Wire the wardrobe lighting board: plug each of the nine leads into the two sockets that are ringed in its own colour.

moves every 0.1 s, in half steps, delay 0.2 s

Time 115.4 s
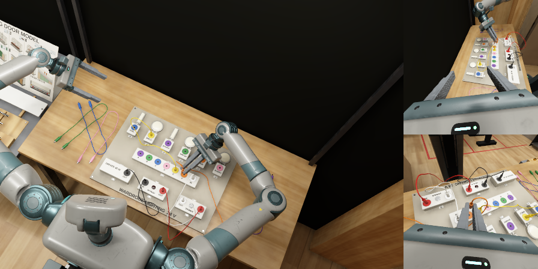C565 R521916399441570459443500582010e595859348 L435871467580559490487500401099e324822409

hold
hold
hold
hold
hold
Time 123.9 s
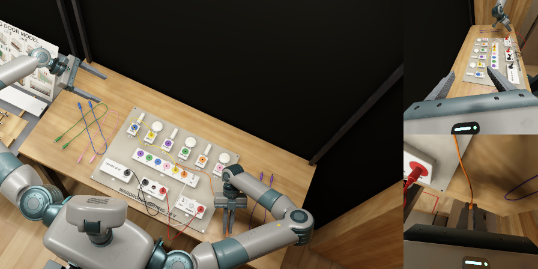C565 R568924337501574432600500502012e613837323 L435871467580559490487500401099e325823409

R487408619564486504500
R489450644577484508500e503456473
R489482657583482511500
R489502662587482512500
R490510666588482515500
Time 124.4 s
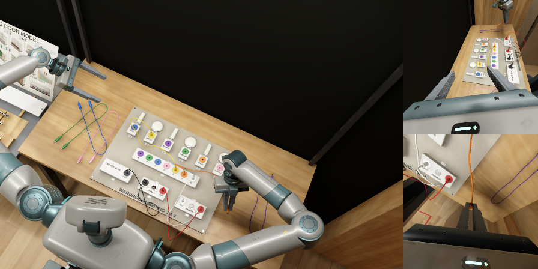C565 R565904359504594466599500511011e614822317 L435871467580559490487500401099e325823409

R490510666589482517500
R488510665588482519500e516546450
R482508663589482522500
R471508658586482523500
R443520637578482522500
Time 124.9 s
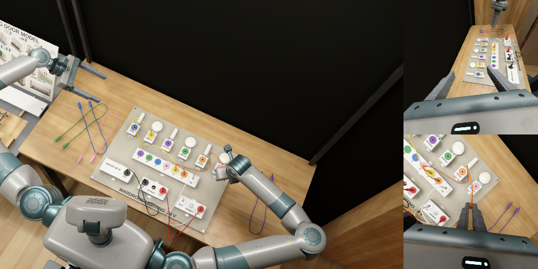C565 R563906393493597525597500524011e617827309 L435871467580559490487500401099e325823409

R416532609565486520500
R405556567546490514500
R410572530528494510500
R436578506
R463570495
